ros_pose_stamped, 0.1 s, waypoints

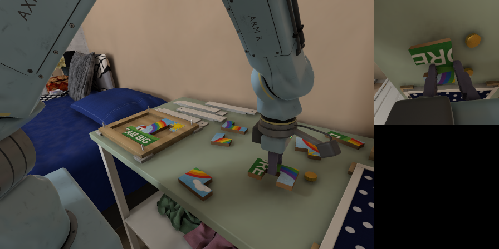R 483 -233 54, 0 0 -100, 99 14 0, 28. Base. Camera 119 -381 341, 60 67 -42, 71 -70 -10
pose: {position: {x: 0.4828, y: -0.2335, z: 0.0545}, orientation: {x: 0.655, y: 0.756, z: 0.000, w: 0.002}}
gripper: {position: 0.0280}
base: {forward: 0.0000, left: 0.0000, turn_left: 0.000}

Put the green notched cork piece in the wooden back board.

pose: {position: {x: 0.4810, y: -0.2134, z: 0.0709}, orientation: {x: 0.667, y: 0.745, z: 0.002, w: 0.000}}
gripper: {position: 0.0203}
base: {forward: -0.0004, left: 0.0000, turn_left: 0.000}
